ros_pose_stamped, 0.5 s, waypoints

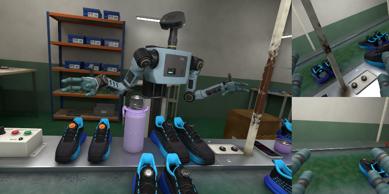R 249 -633 278, 77 -64 -2, -64 -77 8, 83, tips 19 -49 131, 19 50 131, -19 50 131, -19 -50 131. L 404 230 286, 62 -78 -6, -75 -57 -33, 112, tips 19 66 131, 19 -66 131, -19 -66 131, -19 66 131. Base. Camera 902 -726 399, -82 53 -21, 52 85 9
right_pose: {position: {x: 0.2490, y: -0.6331, z: 0.2782}, orientation: {x: 0.680, y: -0.216, z: 0.650, w: 0.263}}
right_gripper: {position: 0.0832}
right_thumb: {thumb_x: 0.0186, thumb_y: -0.0490, thumb_z: 0.1312}
right_index: {index_x: 0.0186, index_y: 0.0504, index_z: 0.1314}
right_middle: {middle_x: -0.0186, middle_y: 0.0504, middle_z: 0.1314}
right_ring: {ring_x: -0.0186, ring_y: -0.0503, ring_z: 0.1314}
left_pose: {position: {x: 0.4037, y: 0.2297, z: 0.2858}, orientation: {x: 0.594, y: -0.420, z: 0.659, w: 0.190}}
left_gripper: {position: 0.1117}
left_thumb: {thumb_x: 0.0186, thumb_y: 0.0661, thumb_z: 0.1310}
left_index: {index_x: 0.0186, index_y: -0.0661, index_z: 0.1310}
left_middle: {middle_x: -0.0186, middle_y: -0.0661, middle_z: 0.1310}
left_ring: {ring_x: -0.0186, ring_y: 0.0662, ring_z: 0.1310}
base: {forward: 0.0000, left: 0.0000, turn_left: 0.000}

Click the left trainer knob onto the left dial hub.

right_pose: {position: {x: 0.4183, y: -0.5494, z: 0.3502}, orientation: {x: 0.648, y: 0.146, z: 0.633, w: 0.398}}
right_gripper: {position: 0.0433}
right_thumb: {thumb_x: 0.0186, thumb_y: -0.0287, thumb_z: 0.1313}
right_index: {index_x: 0.0186, index_y: 0.0295, index_z: 0.1315}
right_middle: {middle_x: -0.0186, middle_y: 0.0295, middle_z: 0.1315}
right_ring: {ring_x: -0.0186, ring_y: -0.0294, ring_z: 0.1315}
left_pose: {position: {x: 0.4040, y: 0.2297, z: 0.2858}, orientation: {x: 0.595, y: -0.420, z: 0.658, w: 0.192}}
base: {forward: -0.0003, left: -0.0002, turn_left: 0.000}
